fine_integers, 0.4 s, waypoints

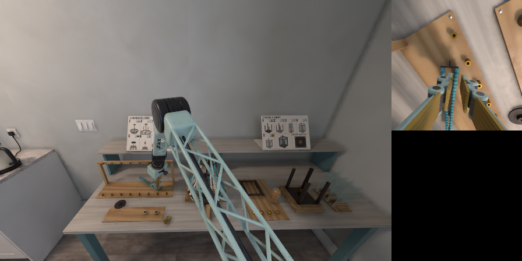R 841 517 66, 13 20 -97, -82 57 1, 18. Base. Camera 72 209 907, 91 -1 -42, -1 -100 0
84121,51665,6627,-13593,25906,1762,1815,0,0,0

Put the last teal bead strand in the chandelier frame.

84845,52497,2842,-13661,25721,1599,1811,0,7,-1
